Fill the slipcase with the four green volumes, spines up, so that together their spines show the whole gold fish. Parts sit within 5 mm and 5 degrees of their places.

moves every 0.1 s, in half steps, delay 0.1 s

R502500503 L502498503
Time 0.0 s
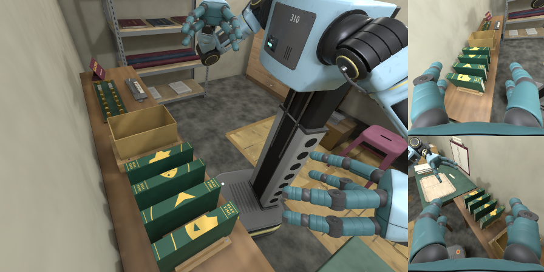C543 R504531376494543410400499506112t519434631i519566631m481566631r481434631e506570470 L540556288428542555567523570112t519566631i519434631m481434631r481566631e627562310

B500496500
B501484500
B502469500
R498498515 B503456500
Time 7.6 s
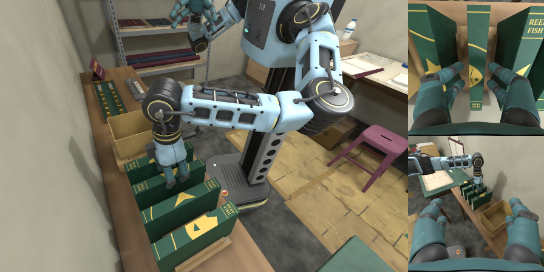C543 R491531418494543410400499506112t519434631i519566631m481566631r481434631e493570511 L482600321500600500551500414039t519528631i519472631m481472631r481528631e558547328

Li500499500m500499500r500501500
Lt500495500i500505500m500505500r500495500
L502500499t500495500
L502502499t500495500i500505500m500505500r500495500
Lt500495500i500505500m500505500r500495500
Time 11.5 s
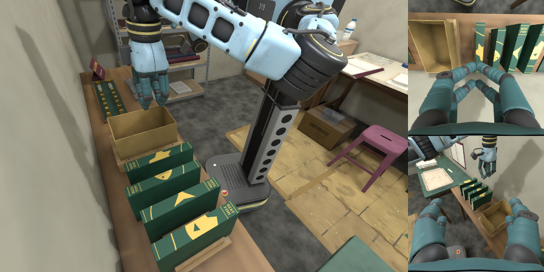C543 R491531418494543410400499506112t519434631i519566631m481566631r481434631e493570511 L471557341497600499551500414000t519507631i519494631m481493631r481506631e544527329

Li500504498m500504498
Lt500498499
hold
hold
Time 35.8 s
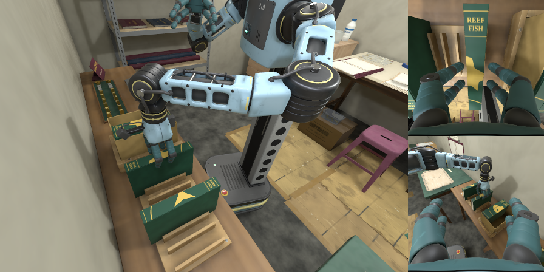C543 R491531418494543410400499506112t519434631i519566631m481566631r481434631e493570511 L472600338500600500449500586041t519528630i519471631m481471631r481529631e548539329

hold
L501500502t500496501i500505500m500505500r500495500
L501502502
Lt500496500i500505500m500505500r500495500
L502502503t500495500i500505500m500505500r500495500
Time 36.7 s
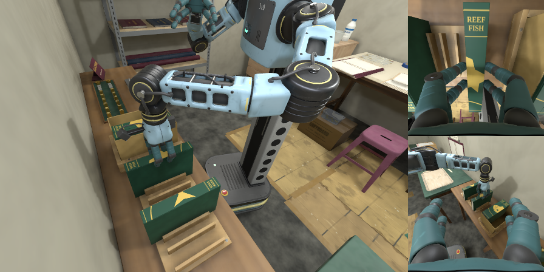C543 R491531418494543410400499506112t519434631i519566631m481566631r481434631e493570511 L472601338500600500449500586027t519521631i519477631m481477632r481521631e548539329

Lt500483493i500528488m500527488r500475489
Lt500477489i500536481m500535481r500467482
Lt500478490i500534482m500534483
L501494502r500468483
L502480503i500534482
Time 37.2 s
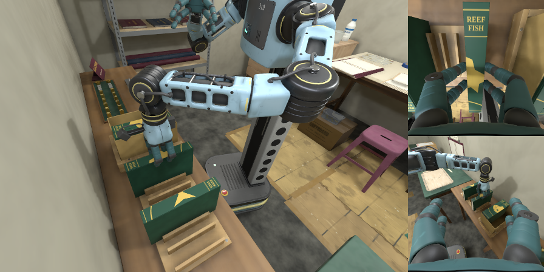C543 R491531418494543410400499506112t519434631i519566631m481566631r481434631e493570511 L472601338500600500449500586023t519519630i519479631m481479631r481519630e548539329

L502462503
L502434503
L502412503e495468496
L502386503
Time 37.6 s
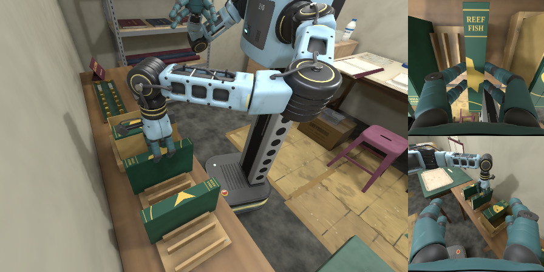C543 R491531418494543410400499506112t519434631i519566631m481566631r481434631e493570511 L472591338500600500449500586023t519519630i519479631m481479631r481519630e548537328

L502370503
L502362503
L500360507
L490366522
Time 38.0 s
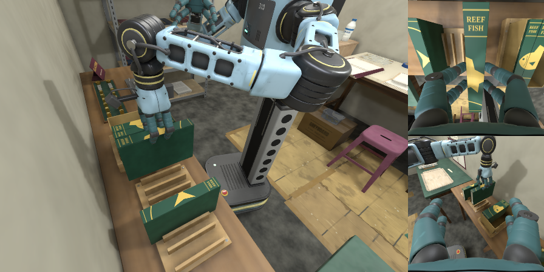C543 R491531418494543410400499506112t519434631i519566631m481566631r481434631e493570511 L471570338500600500449500586023t519519630i519479631m481479631r481519630e547530328

L481380545
L464414574498500501500
L451452599497500502500e427480538
L441482614496500505500
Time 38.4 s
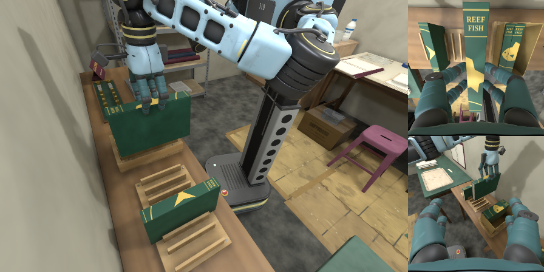C543 R491531418494543410400499506112t519434631i519566631m481566631r481434631e493570511 L467558347499600499449500586023t519519630i519479631m481479631r481519630e538526332

L438498621
L438504621496500505500
L438506621
L443506613498500504500
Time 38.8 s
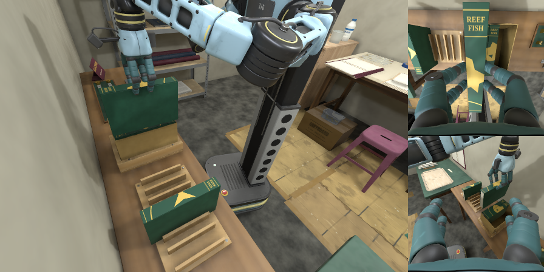C543 R491531418494543410400499506112t519434631i519566631m481566631r481434631e493570511 L455559368497600497449501586023t519519630i519479631m481479631r481519630e526526341

L450506602499500506500
L460504584
L471502563498500504500
L483500541
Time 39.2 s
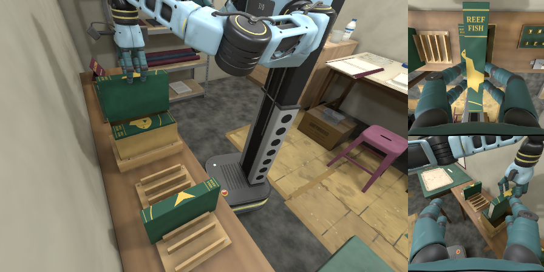C543 R490531418494543410400499506112t519434631i519566631m481566631r481434631e493570511 L448560381496600496449501586023t519519630i519479631m481479631r481519630e517526350

L493498523
hold
hold
hold
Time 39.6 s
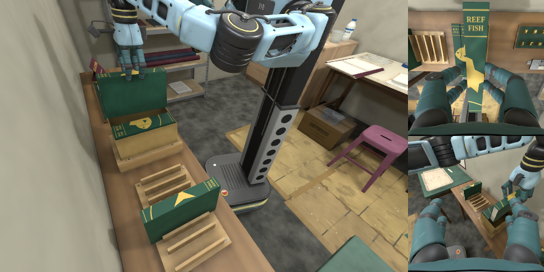C543 R491531418494543410400499506112t519434631i519566631m481566631r481434631e493570511 L447561383495600496449501586023t519519630i519479631m481479631r481519630e516526353

hold
hold
hold
L504494500
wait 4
L504512500499502503500e502504496
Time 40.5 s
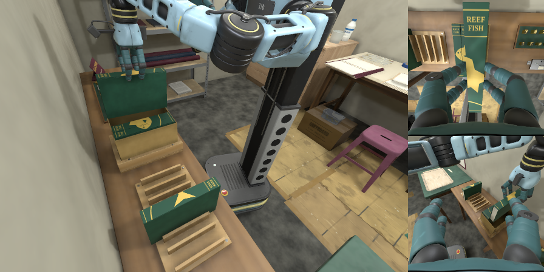C543 R491531418494543410400499506112t519434631i519566631m481566631r481434631e493570511 L447560383495600496449501586023t519519630i519479631m481479631r481519630e516526352

L506526499e506508491
L506534499e506510491
L507532500
L512522500
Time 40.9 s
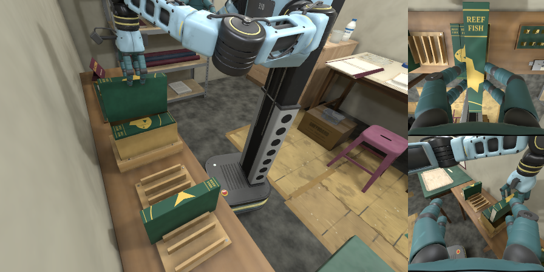C543 R491531418494543410400499506112t519434631i519566631m481566631r481434631e493570511 L448566382494600496450501586023t519519630i519479631m481479631r481519630e517528351

L514514500
L511512498502500496500
L503516493503500493500
L495528492504500491500
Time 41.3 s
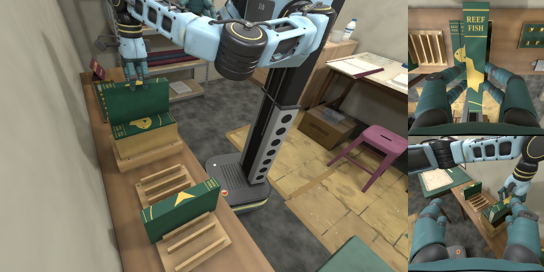C543 R491531418494543410400499506112t519434631i519566631m481566631r481434631e493570511 L449569382496600497450501586023t519519630i519479631m481479631r481519630e518529350

L493546493503500489500
L494568494
L498586497499500494500
L501594497
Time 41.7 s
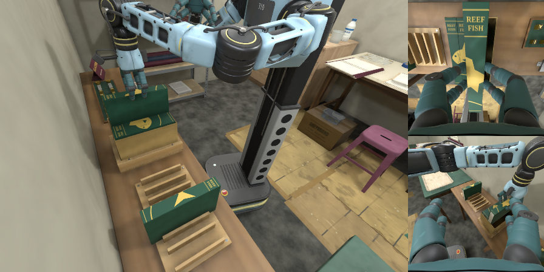C543 R490531418494543410400499506112t519434631i519566631m481566631r481434631e493570511 L447581381501600498450502587023t519519630i519479631m481479631r481519630e517533352

L503594498
L503578498
L504556500t500480491m500534482
L504532500
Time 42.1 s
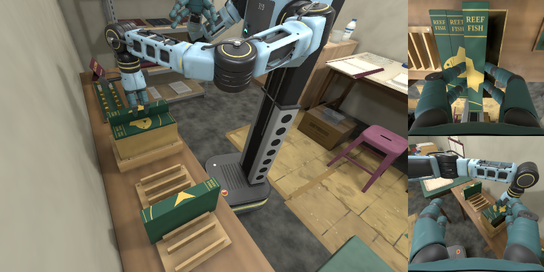C543 R490531418494543410400499506112t519434631i519566631m481566631r481434631e493570511 L447593381502600498450503586023t519519630i519479631m481479631r481519630e517539353

L504516500501500502500
hold
hold
hold
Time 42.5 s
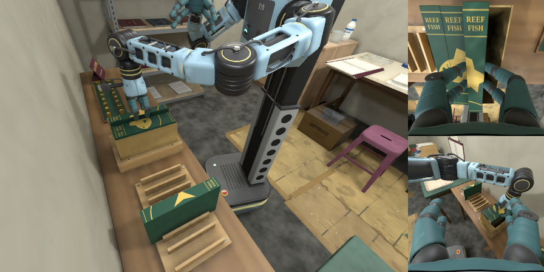C543 R491531418494543410400499506112t519434631i519566631m481566631r481434631e493570511 L447596381501600498450502586023t519519630i519479631m481479631r481519630e518540353

hold
L504496500
hold
L504498500t500490496i500519493m500519493r500483493
L504500500t500499500i500499500m500499500r500499500
Lt500502500i500498500m500498500r500502500
Lt500503500i500496500m500496500r500503500
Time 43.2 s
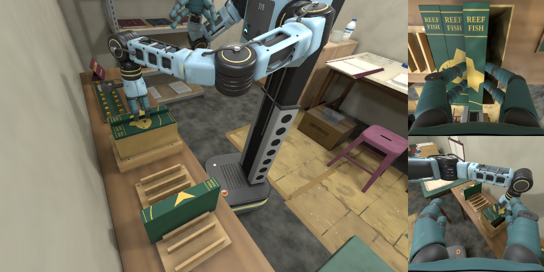C543 R491531418494543410400499506112t519434631i519566631m481566631r481434631e493570511 L447596380501600498450502586027t519521631i519478631m481478631r481522631e518541353

Lt500507500i500492500m500492500r500508500
Lt500507500
L502488499i500495500
L503466501m500498500e496480498
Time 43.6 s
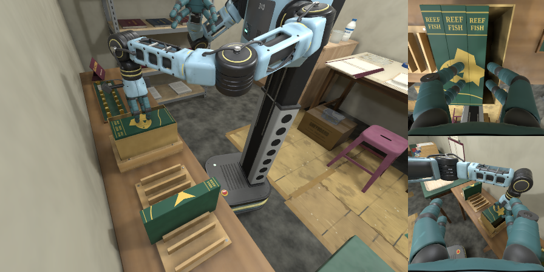C543 R491531418494543410400499506112t519434631i519566631m481566631r481434631e493570511 L447596380501600498450502586041t519528630i519471631m481471631r481528631e518540353

L510444489t500501500
L523430469t500501501
L537436439
L556456411
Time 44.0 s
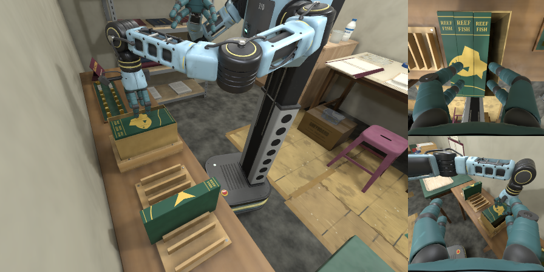C543 R491531419494543410400499506112t519434631i519566631m481566631r481434631e493570511 L450586376501600498450502586043t519530631i519470631m481471631r481529631e520536348

L567478392
L573492382
L573498379e586494435
L576500380502498499500e588488441
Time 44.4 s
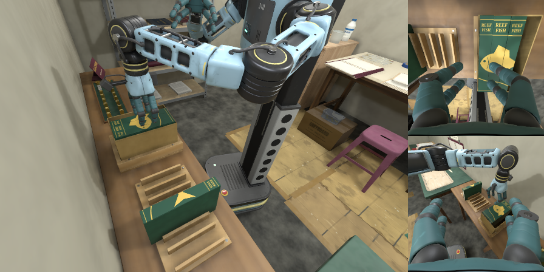C543 R491531418494543410400499506112t519434631i519566631m481566631r481434631e493570511 L460584358500600498450502586043t519530631i519470631m481471631r481529631e533535336

L576500380
L576500380
L574500381500500500500
L574500381
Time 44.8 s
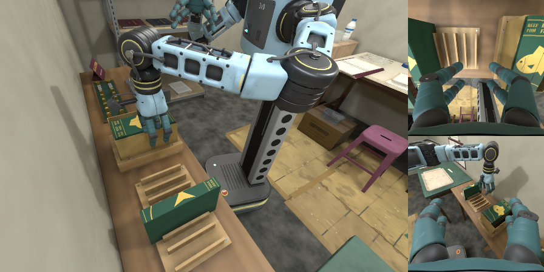C543 R491531418494543410400499506112t519434631i519566631m481566631r481434631e493570511 L473584335500600499449501586043t519530631i519470631m481471631r481529631e548534328

L574500381500500500500
L576500380
L571506383500500500500
L568516390
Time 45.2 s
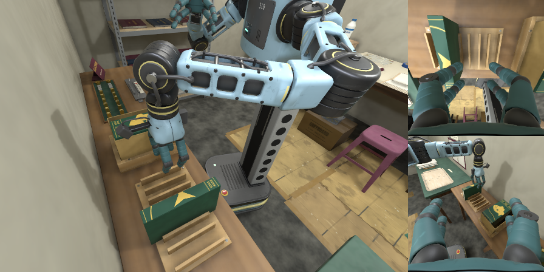C543 R491531418494543410400499506112t519434631i519566631m481566631r481434631e493570511 L485585315500600500449500586043t519530631i519470631m481471631r481529631e560532324

L556536411
L539558441
L523570469
L511568488
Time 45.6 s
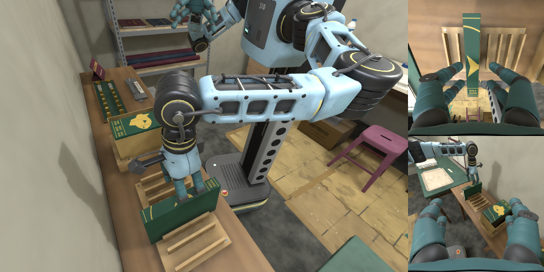C543 R491531418494543410400499506112t519434631i519566631m481566631r481434631e493570512 L491594305500600500449500586043t519530631i519470631m481471631r481529631e565532324

L505552497
L503532501
hold
L502504503
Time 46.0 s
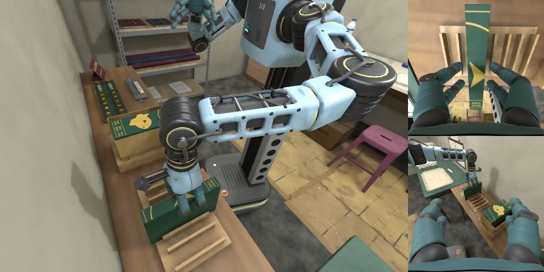C543 R491531418494543410400499506112t519434631i519566631m481566631r481434631e493570512 L491600305500600500449500586043t519530631i519470631m481471631r481529631e565534324

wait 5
L499498503
hold
hold
hold
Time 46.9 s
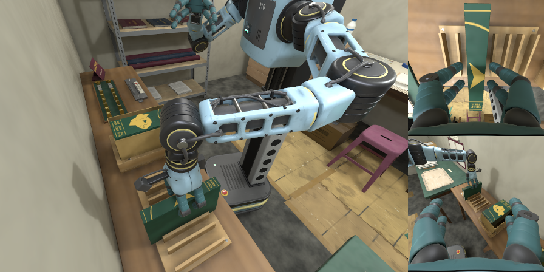C543 R491531418494543410400499506112t519434631i519566631m481566631r481434631e493570512 L491600305500600500449500586043t519530631i519470631m481471631r481529631e565534324

L501498506t500495500i500505500m500505500r500495500
L501500509
Lt500494500
Lt500494500i500505500m500505500r500495500
Lt500494500i500505500m500505500r500496500
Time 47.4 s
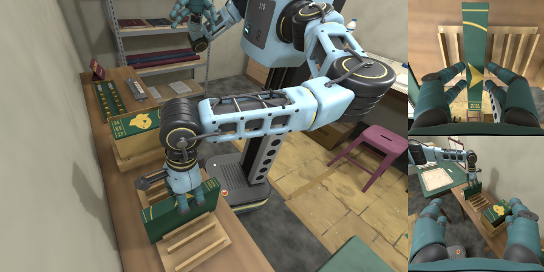C543 R491531418494543410400499506112t519434631i519566631m481566631r481434631e493570512 L491600306500600500449500586033t519524631i519475631m481475631r481525631e565534324

Lt500494500i500505500m500499500r500496500
Lt500499499i500499500m500498500r500496500
Lt500500499r500496500
Lr500495500
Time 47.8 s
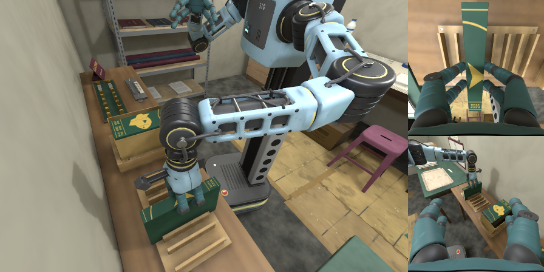C543 R491531418494543410400499506112t519434631i519566631m481566631r481434631e493570512 L491600306500600500449500586029t519520631i519475632m481474631r481520631e565534324

Lt500499500i500503500m500502500r500499500
Lt500490497i500516495m500515496r500487495
L502496503t500482493i500529489m500528489r500475488
L502482503t500478489i500536482m500535483r500467481
L502460503t500479490i500535483m500534484r500468482
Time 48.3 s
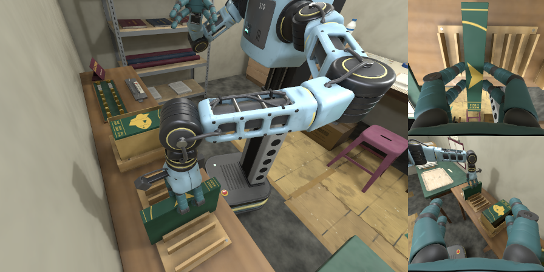C543 R491531418494543410400499506112t519434631i519566631m481566631r481434631e493570512 L491600306500600500449500586025t519518630i519477631m481477631r481518630e565534324

L501430502
L502404503
L502378503
L502362503e493468497
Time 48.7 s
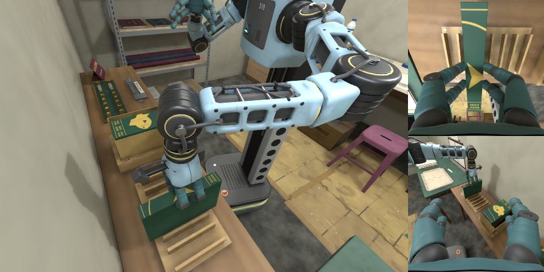C543 R491531418494543410400499506112t519434631i519566631m481566631r481434631e493570512 L491590306500600500449500586024t519517630i519477631m481477631r481517630e566531323

L502354503
L499354510500506500500
L489366528502526499500
L475386551502550499500
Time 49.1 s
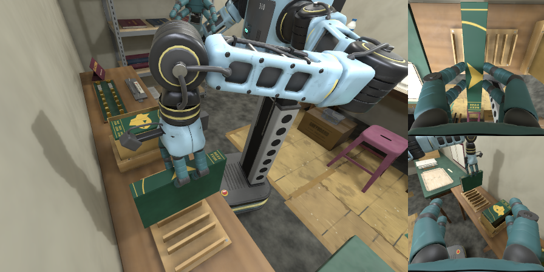C543 R491531418494543410400499506112t519434631i519566631m481566631r481434631e493570511 L490565307500600500453500588024t519517630i519477631m481477631r481517630e564526323

L463422573501574497500
L453458588501590497500
L450484594501598497500
L449496595499600498500
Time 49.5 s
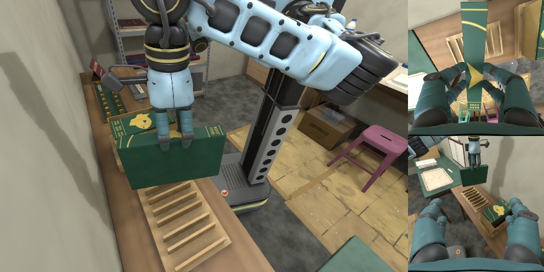C543 R491531418494543410400499506112t519434631i519566631m481566631r481434631e493570511 L484556317501600500489500599024t519517630i519477631m481477631r481517630e555525325

L450500597499600498500e444498516
L450500597499600498500
L448498598499602498500
L448498598499602498500
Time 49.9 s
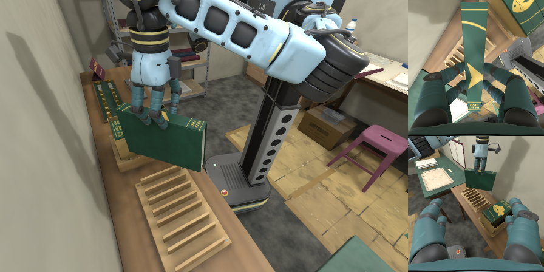C543 R491531418494543410400499506112t519434631i519566631m481566631r481434631e493570511 L475557334502600498551500586024t519517630i519477631m481477631r481517630e546525328

L448500598499602498500e435494528
Re500500500 L450500597497600499500e440484532
L450500597497600499500e439486535
L450500597497600499500e438488541
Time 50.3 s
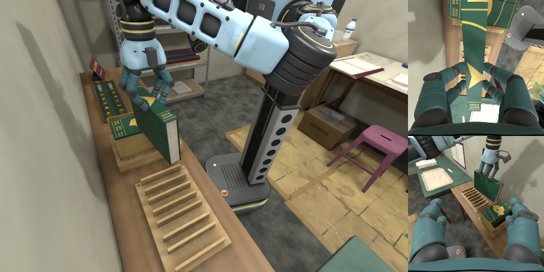C543 R491531418494543410400499506112t519434631i519566631m481566631r481434631e493570511 L467558347502600496586500551024t519517630i519477631m481477631r481517630e536524333

L450500597498602501500e438494543
L450500597498602501500e438490548
L450500597498602501500
L450500597498600501500
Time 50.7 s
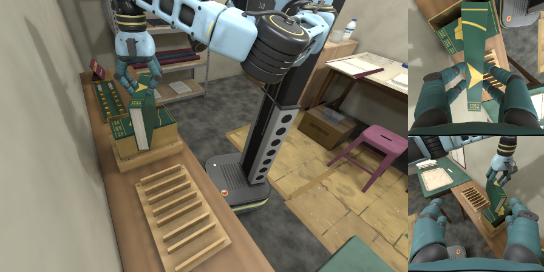C543 R491531418494543410400499506112t519434631i519566631m481566631r481434631e493570512 L457559365499600495599500490024t519517630i519477631m481477631r481517630e527523340

L450500597498600501500
L451498596498600504500
L454498590498594504500
L461498581499586503500
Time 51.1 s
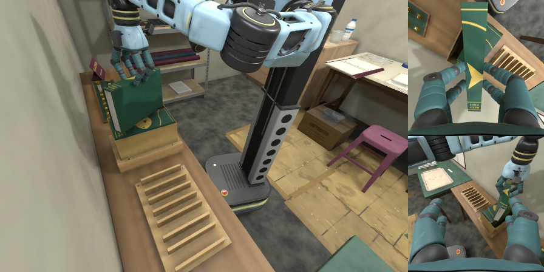C543 R490531418494543410400499506112t519434631i519566631m481566631r481434631e493570512 L448560380496600495579501438024t519517630i519477631m481477631r481517630e518522349

L467498565499570503500
L475498551499554503500
L487496532499534503500
L494496518
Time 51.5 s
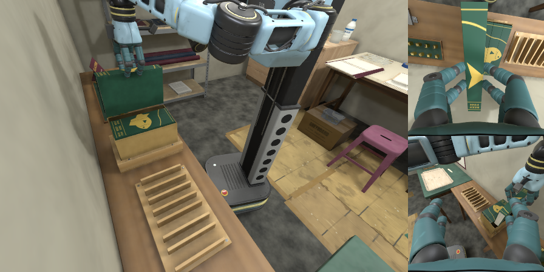C543 R490531418494543410400499506112t519434631i519566631m481566631r481434631e493570512 L444560388494600497555501417024t519517630i519477631m481477631r481517630e514522356

L500496507500508500500
hold
hold
hold
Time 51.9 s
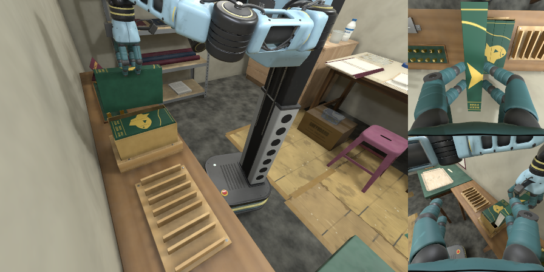C543 R491531418494543410400499506112t519434631i519566631m481566631r481434631e493570512 L443560390494600497551501414024t519517630i519477631m481477631r481517630e513522357

hold
hold
L506494501
L507494500
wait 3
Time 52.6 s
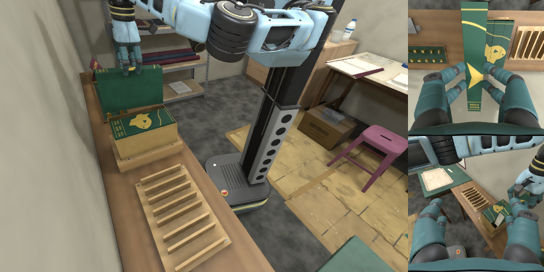C543 R491531418494543410400499506112t519434631i519566631m481566631r481434631e493570512 L443560390494600497551501414024t519517630i519477631m481477631r481517630e513522356

hold
L507506496
L509518492
L509522492
L507518493e506506491
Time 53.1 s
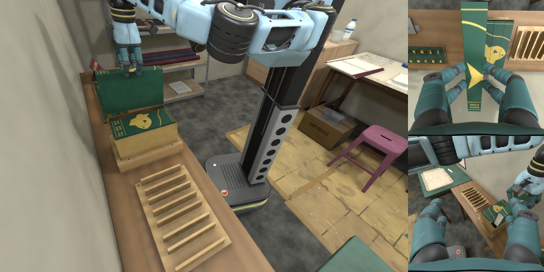C543 R491531418494543410400499506112t519434631i519566631m481566631r481434631e493570512 L444562389494600497551501414024t519517630i519477631m481477631r481517630e514524355

L508512495498500501500e503502493
L510504494497500499500e503496498
L508502495
L506502499497500499500
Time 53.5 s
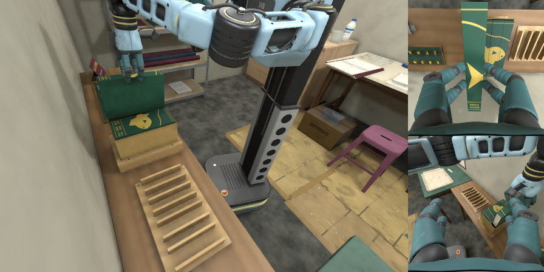C543 R491531418494543410400499506112t519434631i519566631m481566631r481434631e493570512 L445565387494600496551500414024t519517630i519477631m481477631r481517630e515524354

L506506501
L506508501
L509506504
L512506504t500480491i500535482m500534483r500469483
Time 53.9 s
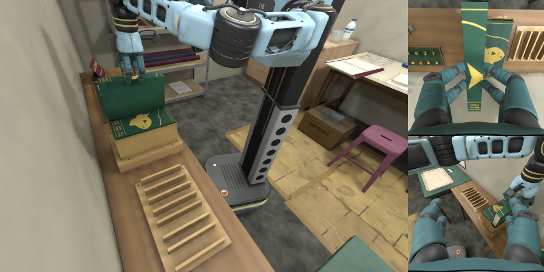C543 R490531418494543410400499506112t519434631i519566631m481566631r481434631e493570512 L445567387494600496551499414024t519517630i519477631m481477631r481517630e515525354

L506508501501500497500
L500514496503500493500
L494528494505500490500
L491544494505500490500
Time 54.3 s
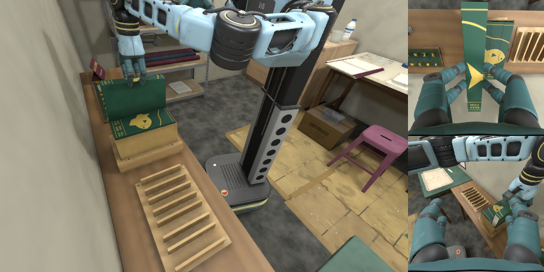C543 R491531418494543410400499506112t519434631i519566631m481566631r481434631e493570512 L445569387496600497551499414024t519518630i519477631m481477631r481518630e515526354

L492568495
L497586495502500496500
L501598497
L503598498
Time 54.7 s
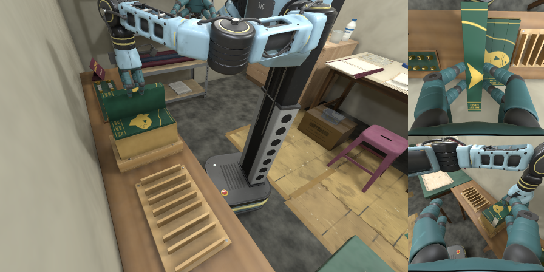C543 R490531418494543410400499506112t519434631i519566631m481566631r481434631e493570512 L444583386500600500551500414024t519518630i519477631m481477631r481518630e514532356

L503580498
L504558500
L504534500
L504516500
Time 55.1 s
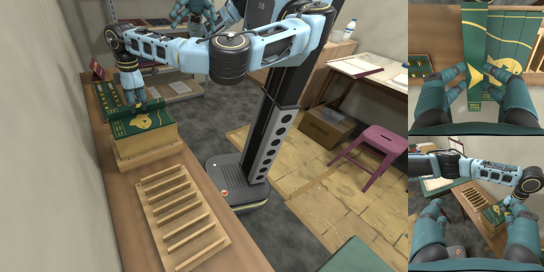C543 R490531418494543410400499506112t519434631i519566631m481566631r481434631e493570512 L443594386500600500551500414024t519518630i519477631m481477631r481518630e515537357

L504504500501500502500
hold
hold
hold
